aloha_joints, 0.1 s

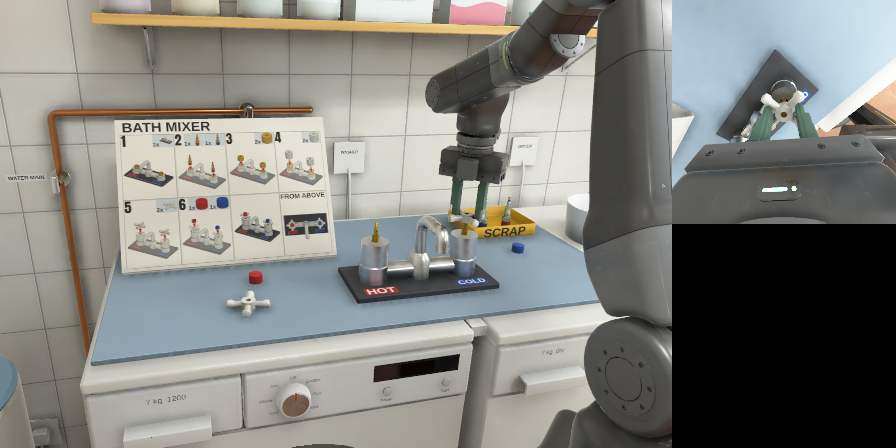R joints 34 29 83 0 68 -130, 422 -323 138, 0 0 -100, -99 -11 0, 32. Torso joints 410. Base. Camera 71 589 471, 54 -76 -36, -81 -59 3
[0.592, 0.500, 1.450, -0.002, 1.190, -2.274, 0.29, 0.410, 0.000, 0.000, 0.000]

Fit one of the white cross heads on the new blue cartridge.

[0.592, 0.505, 1.458, -0.003, 1.174, -2.275, 0.00, 0.410, 0.000, 0.000, 0.000]
